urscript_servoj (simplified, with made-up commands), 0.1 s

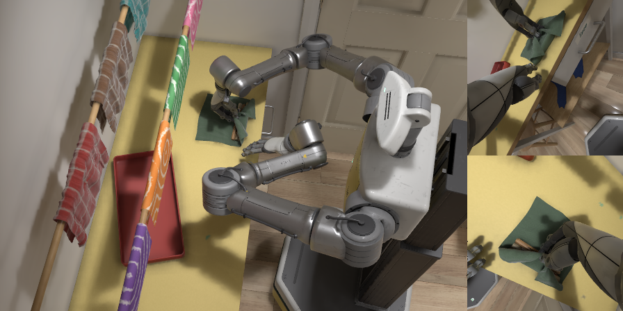R joints 36 46 -38 112 61 -105 50, 532 -254 801, -62 -4 -79, 78 6 -62, 0, tips 19 51 131, 26 62 136, 6 57 134, -11 55 132. L joints 80 7 -101 126 47 -101 120, 353 -113 794, -11 25 -96, -95 25 17, 39, tips 30 -105 101, 29 -155 105, 5 -165 110, -19 -156 105. Torso joints 675. Base. Camera 265 745 2441, 13 -46 -88, -96 -27 0
right: servoj([0.6273, 0.7981, -0.6580, 1.9487, 1.0664, -1.8356, 0.8759])
right: rq_move(255)
right: set_thumb([0.019, 0.051, 0.131])
right: set_index([0.026, 0.062, 0.136])
right: set_middle([0.006, 0.057, 0.134])
right: set_ring([-0.011, 0.055, 0.132])
left: servoj([1.4046, 0.1212, -1.7698, 2.1985, 0.8171, -1.7564, 2.0916])
left: rq_move(158)
left: set_thumb([0.030, -0.105, 0.101])
left: set_index([0.029, -0.155, 0.105])
left: set_middle([0.005, -0.165, 0.110])
left: set_ring([-0.019, -0.156, 0.105])
set_torso([0.675])
set_base([0.000, 0.000, 0.0000])

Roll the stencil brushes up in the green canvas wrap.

right: servoj([0.6280, 0.7981, -0.6575, 1.9491, 1.0674, -1.8365, 0.8767])
right: rq_move(254)
right: set_thumb([0.021, 0.071, 0.122])
right: set_index([0.023, 0.046, 0.129])
right: set_middle([0.006, 0.052, 0.132])
left: servoj([1.3992, 0.1006, -1.7677, 2.1792, 0.8148, -1.7567, 2.0919])
left: rq_move(159)
left: set_thumb([0.030, -0.104, 0.101])
left: set_middle([0.005, -0.165, 0.111])
